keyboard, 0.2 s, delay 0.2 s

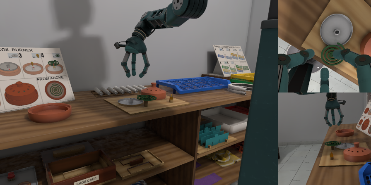R -17 110 880, -2 100 4, 78 -1 63, 43, tips 0 -33 152, 24 14 152, -25 15 152. Camera 274, 1 22 98, 100 -3 0

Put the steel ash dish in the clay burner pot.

> a4 r2 w12 k1 e13 x22 thumb 0 1 2 index 5 3 4 middle -6 4 4
